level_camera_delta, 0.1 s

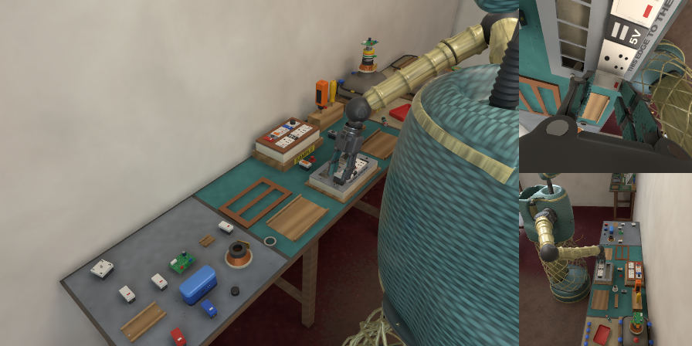R 238 843 1082, -25 93 -27, 73 0 -68, 45. Camera 933, -3 61 79, 100 6 0

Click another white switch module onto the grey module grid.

R499496500504500496490
